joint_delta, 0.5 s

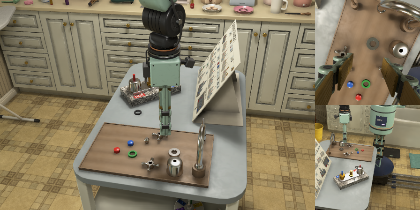R joints 24 43 115 2 21 49, 665 -280 141, 1 1 -100, -97 -26 -2, 64. Torso joints 290. Base. Camera -140 -466 765, 80 21 -56, 23 -97 -3

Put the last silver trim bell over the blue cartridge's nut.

R565511558481438452500 B500500500
